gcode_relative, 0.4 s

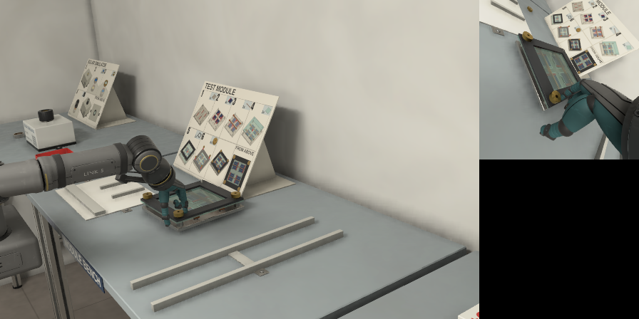R 466 -241 51, 0 0 -100, 86 51 0, 40, tips 13 5 104, 11 79 104, 6 37 62. Base. Camera -25 -1369 565, 49 82 -30, 84 -54 -8

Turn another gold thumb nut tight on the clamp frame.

G91 G1 X3.2 Y-5.8 Z-0.3 A0.0 B0.0 C0.0 S37.2
M100 (index) 1.1 -3.5 0.5
